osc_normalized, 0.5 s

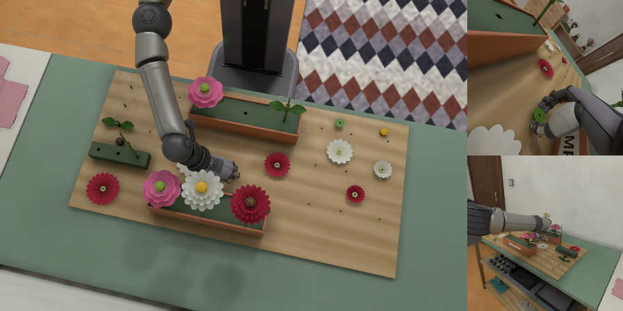R 593 33 806, 0 0 -100, 0 100 0, 26, tips 13 20 104, 20 58 105, 5 57 105, -8 34 56. Base. Camera 887 141 1859, -31 -8 -95, -21 98 -1

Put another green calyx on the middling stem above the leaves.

[0.000, 0.000, 0.000, 0.000, 0.000, 0.000, 0.86, 0.000, 0.023, -0.004, 0.001, -0.019, -0.005, 0.000, -0.014, -0.003, 0.000, 0.000, -0.007, 0.000, 0.000, 0.000]
